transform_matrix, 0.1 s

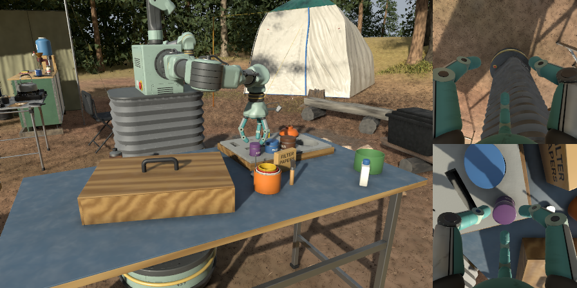R 284 -453 103, 1 0 -100, -72 -70 -1, 52, tips 0 -35 146, 30 17 146, -29 16 146. L 303 385 240, 0 0 -100, 96 -28 0, 85, tips 0 51 147, 44 -26 146, -44 -25 147. Base. Camera -294 -1436 462, 37 87 -32, 92 -39 -2
right matrix: 0.698 -0.716 0.009 0.284 -0.716 -0.698 0.003 -0.453 0.004 -0.008 -1.000 0.103; gripper: 0.052; thumb: 0.000 -0.035 0.146; index: 0.030 0.017 0.146; middle: -0.029 0.016 0.146
left matrix: 0.283 0.959 0.001 0.303 0.959 -0.283 0.005 0.385 0.005 0.000 -1.000 0.240; gripper: 0.085; thumb: 0.000 0.051 0.147; index: 0.044 -0.026 0.146; middle: -0.044 -0.025 0.147
base: 0.000 0.000 0.000

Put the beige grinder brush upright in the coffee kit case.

right matrix: 0.698 -0.716 0.006 0.284 -0.716 -0.698 0.003 -0.453 0.003 -0.007 -1.000 0.108; gripper: 0.055; thumb: 0.000 -0.035 0.147; index: 0.031 0.018 0.146; middle: -0.030 0.017 0.146
left matrix: 0.283 0.959 0.002 0.303 0.959 -0.283 0.006 0.385 0.006 0.000 -1.000 0.240; gripper: 0.086
